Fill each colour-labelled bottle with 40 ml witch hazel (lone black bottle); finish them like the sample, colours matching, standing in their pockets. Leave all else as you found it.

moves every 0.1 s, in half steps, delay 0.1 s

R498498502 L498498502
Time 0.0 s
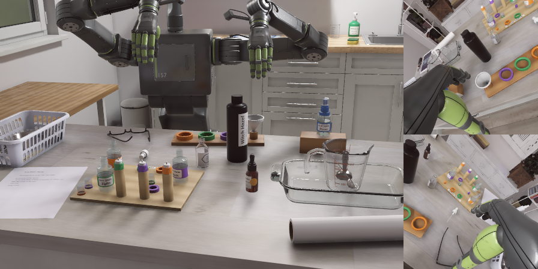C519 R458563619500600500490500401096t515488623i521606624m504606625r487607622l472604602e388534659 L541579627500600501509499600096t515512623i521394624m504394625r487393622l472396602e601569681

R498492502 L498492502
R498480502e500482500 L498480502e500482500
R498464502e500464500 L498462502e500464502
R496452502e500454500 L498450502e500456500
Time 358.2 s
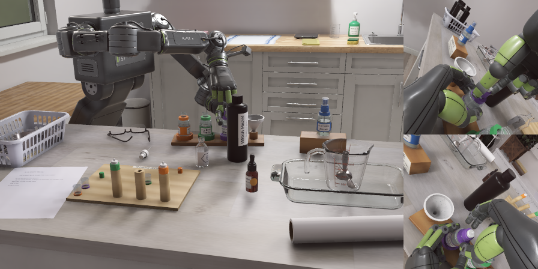C519 R517604602500600499520499402036t515522624i524574625m506572625r490541561l478540556e439548597 L518616605483526405402501518032t515477625i524430625m506430625r490457556l478459551e506610729

R496498502502406500500r500500502l500500502e432506454
R498498502502406498500
R498498500502406498500r500500502
R498498500502412500500e461506481
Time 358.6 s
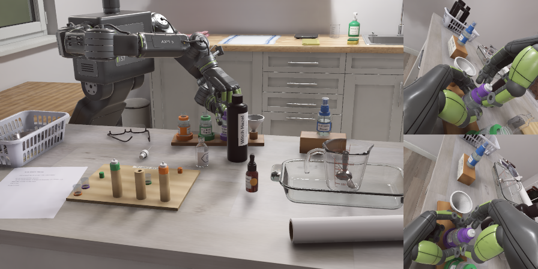C519 R516604602500600500585500447034t515522624i524571626m506572625r490541565l478539559e425549587 L518616605483526405402501518032t515477625i524430625m506430625r490457556l478459551e506610729

R498496500502420500500
R500494500502424498500
R500498500502424498500
R500498500500424498500
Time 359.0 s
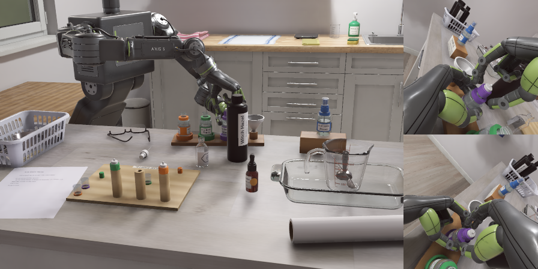C519 R516604602500600500600500507034t515522624i524571626m506572625r490541566l478539559e419552583 L518616605483526405402501518032t515477625i524430625m506430625r490457556l478459551e506610729

R498498502500428500500
R499498504500436500500e534516518
R499498504500460498500
hold
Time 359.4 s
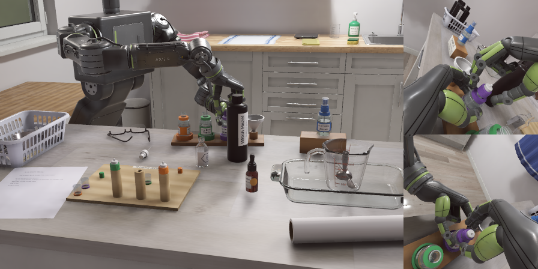C519 R516604601500600501583500556034t515522624i524571626m506572625r490541566l478539559e423558586 L518616604483526405402501518032t515477625i524430625m506430625r490457556l478459551e506610729

hold
hold
hold
hold
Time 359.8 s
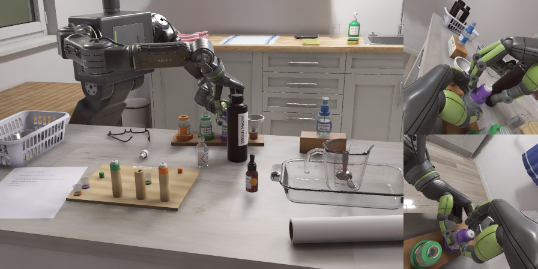C519 R516604602501600501579499561034t515522624i524571626m506572625r490541566l478539559e424558586 L518616604483526405402501518032t515477625i524430625m506430625r490457556l478459551e506610729

hold
hold
hold
hold
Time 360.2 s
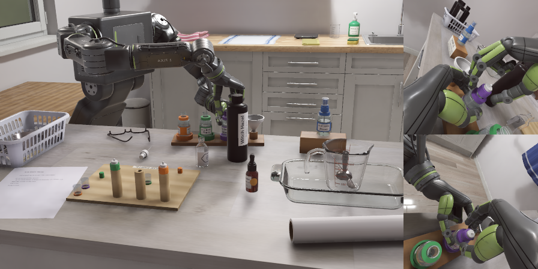C519 R516604602501600501579499561034t515522624i524571626m506572625r490541566l478539559e424558586 L518616605483526405402501518032t515477625i524430625m506430625r490457556l478459551e506610729

hold
hold
hold
Rt500502501i500495500m501496500
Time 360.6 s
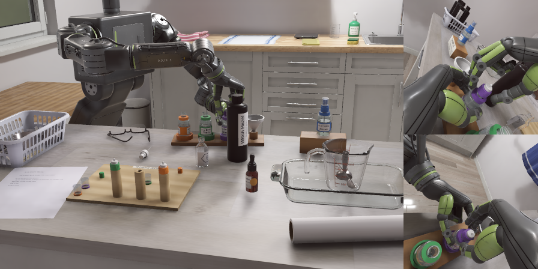C519 R516604602501600500579499561034t515522624i524571626m506572625r490541566l478539559e424558586 L518616604483526405402501518032t515477625i524430625m506430625r490457556l478459551e506610729

Rt500504501i500493500m501495500
R498498502500502500500m500495500
Rt500505500i500493500m500495500
Rt500506500i500493500m500495500
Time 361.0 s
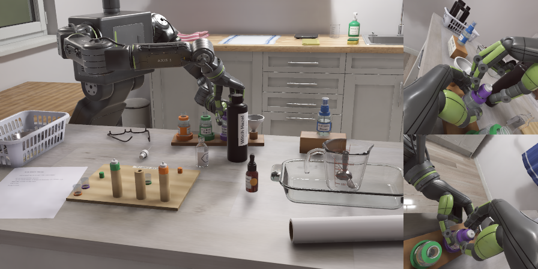C519 R516604602501600501579499561027t515525625i524566626m507568625r490541566l478539559e424558586 L518616604483526405402501518032t515477625i524430625m506430625r490457556l478459551e506610729

R498496502500504500500t500506500i500493500m500495500
R498496502500512500500t500505500i500493500m500495500
R498498502498526500500t500500499i499498499m500495500
R498498502498546500500t500506498i499495498m500498499
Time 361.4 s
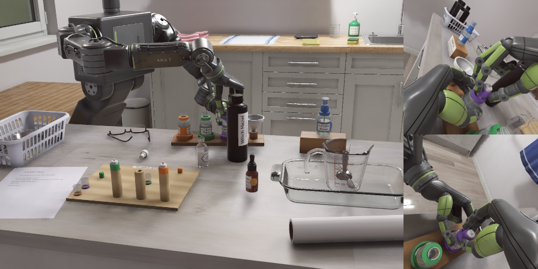C519 R516604602501600501582499557016t515529625i524559627m506562626r490541566l478539559e423558586 L518616604483526405402501518032t515477625i524430625m506430625r490457556l478459551e506610729

R498498502500564500500t502515496i498493497m499496497r500500498l501500499
R498498502500574500500t503522494i498490497m499493496r500500497l501500497
R499498504500576500500t504523493i498489496m499490496
R499498504500576500500i498488496r500500497
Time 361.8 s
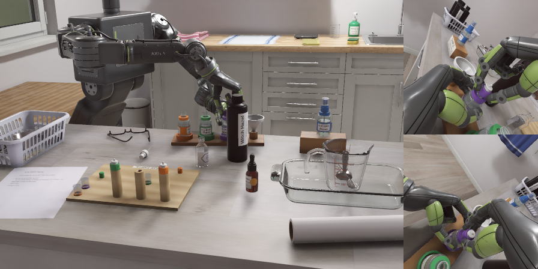C519 R516604602500600500599500517014t514531624i524558626m506562625r490541565l479539558e419552584 L518616604483526405402501518032t515477625i524430626m506430625r490457556l478459551e506610729

R500498502500582500500m500490496r500500497l501500498
R500498502500586500500l501501498
R500498502500594500500r500500497l500500498
R500498504500604500500l500500498
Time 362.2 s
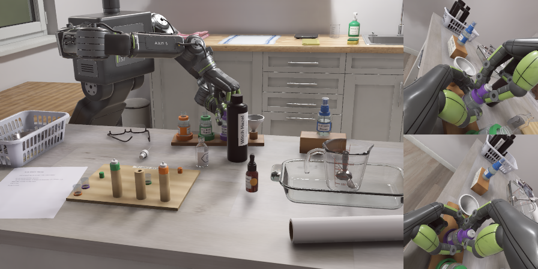C519 R516604602500600500591500458013t514532624i525557626m506562625r490540561l479540555e422547586 L518616604482526405402501518032t515477625i524430626m506430625r490457556l478459551e506610729

R500498502498610500500e583496554
R500498502498610500500i496488495r500501497l500501498
R500498502500610502500e581506571
R498498502500610502500
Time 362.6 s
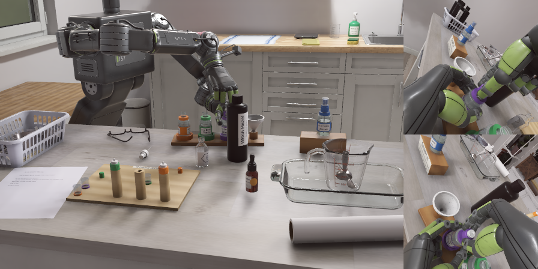C519 R517604602501600499533499406013t514532625i525557626m506562625r490541559l479540553e438547596 L518615604483526405402501518032t515477625i524430626m506430625r490457556l478459551e506610729

R499498504498598500500
R498498502498578500500t505521493r499501499l500501499
R496498502500550500500
R496498502500522500500
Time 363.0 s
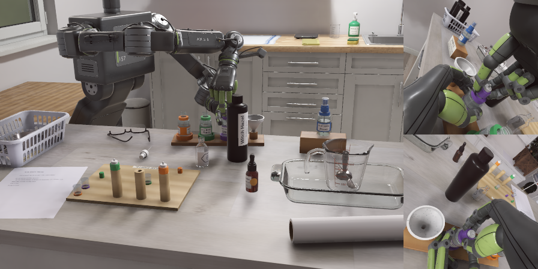C519 R517604602500600499463499407013t514531625i524558626m506562625r490541557l478541552e452551611 L518615605483526405402501518032t515477625i524430625m506430625r490457556l478459551e506610729

hold
hold
hold
hold
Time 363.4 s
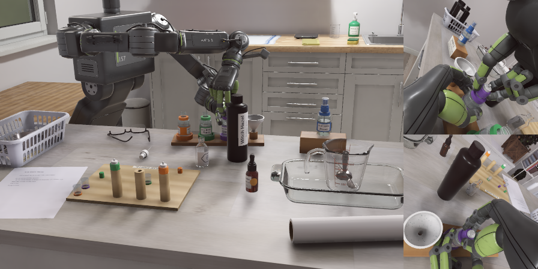C519 R517605602500600499454499411013t515531625i524558626m506561625r490542556l478542551e454551613 L518615605483526405402501518032t515477625i524431625m506430625r490457556l478459551e506610729

hold
Rt503519494i498488496r500501499
R498498500502498500500t501509498i499495499m500496499
Rt500499500i500501500m500501500r500499500
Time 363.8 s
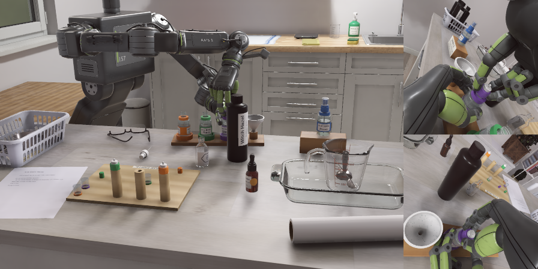C519 R517605602500600499454499411013t515531625i524558626m506561625r490542556l478542551e454551613 L518615605483526405402501518032t515477625i524431625m506430625r490457556l478459551e506610729

R496498500500492500500t500497500i499503500m500503500r500499500
R496498502500466500500t500496500i499504500m500504500e481486474
R496498502500438500500t500490500i500514499m500511500r500500503l500499501
R496498500500420500500t500493499i500514498m500511499r500499504l501498505
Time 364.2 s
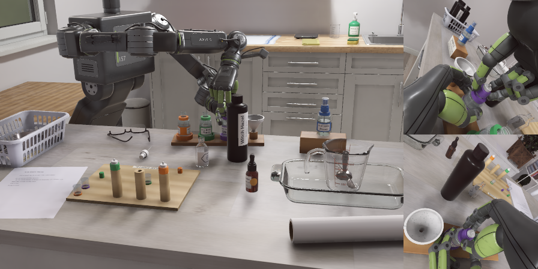C519 R517605602500600500465500406019t515529625i524562626m506564626r490542556l478542551e452550610 L518616605483526405402501518032t516477625i524430625m506430625r490457556l478459551e506610729

R496498500502410500500i499510499m500505500r500501505l500499504
R496498500502406500500i499501500r500499506l500499503e436486439
R496496500502404500500m500498500l500500502
R496496502500406500500r500498503
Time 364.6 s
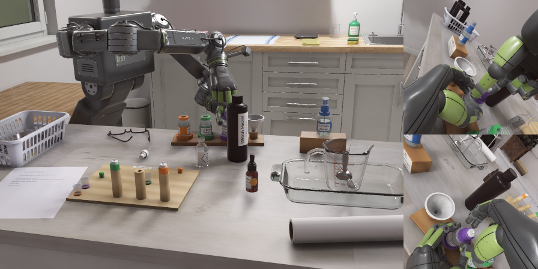C519 R517605602500600500529500404036t515522624i524574625m506573626r490541562l478540555e439547597 L518616605483526405402501518032t516477625i524430625m506430625r490457556l478459551e506610729

R498498502502406498500t500500501m500499500r500500502l501500502e432502454
R498500500502404500500r500500502
R498498500502406500500l500500502
R498498500502414498500e459510479
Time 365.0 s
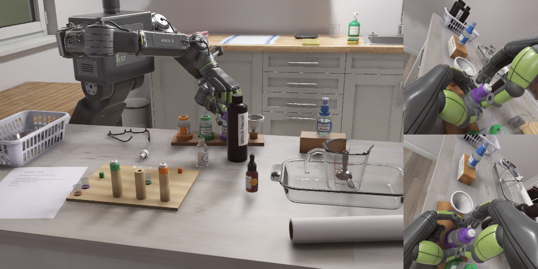C519 R516605602499600500585500448035t515522624i523572625m506572625r490540565l479540557e425547587 L518616605483526405402501518032t516477625i524430625m506430625r490457556l478459551e506610729

R498498500502422498500
R500496500500424500500l501500501
R500498500500426500500
R500498500500426498500
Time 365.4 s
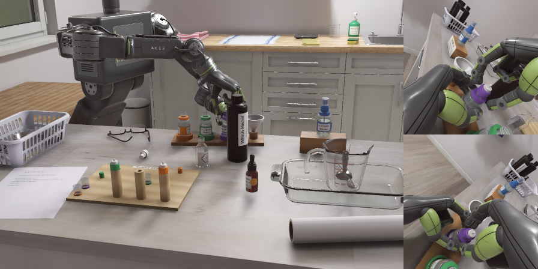C519 R516605602500600500600500499035t515522625i523572625m506571626r490540566l478540559e419550584 L518616605483526405402501518032t516477625i524430625m506430625r490457556l478459551e506610729

R498498502500428500500l500499501
R498498502500436500500
R499498504502458498500
R499498504
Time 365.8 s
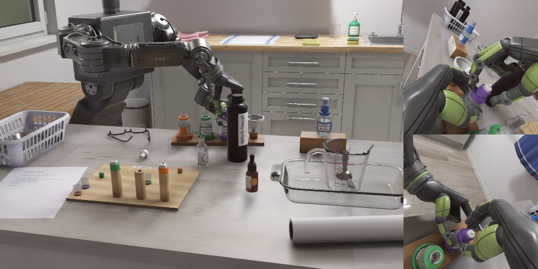C519 R516604601500600500583500555035t515522625i523572625m506571626r490540566l479539560e423557586 L518616604483526405402501518032t516477625i524430625m506430625r490457556l478459551e506610729

hold
R498496502498500500500
hold
hold
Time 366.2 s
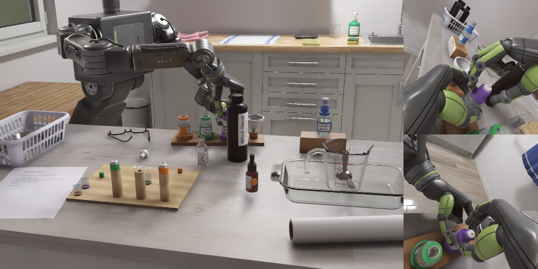C519 R516604602501600501579499561035t515522625i523572625m506571626r490540566l479539560e424558586 L518616605483526405402501518032t515477625i524430625m506430625r490457556l478459551e506610729

hold
hold
hold
hold
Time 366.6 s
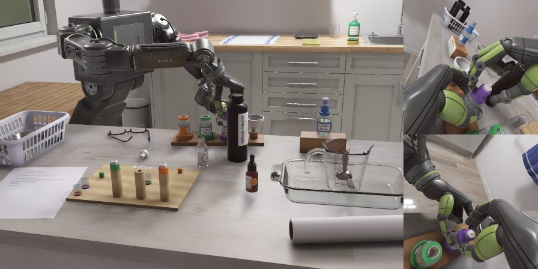C519 R516604602501600500579499561035t515522625i523572625m506571626r490540566l479539560e424558586 L518616604483526405402501518032t515477625i524430625m506430625r490457556l478459551e506610729

hold
hold
hold
Rt500505500i500496500m500496500
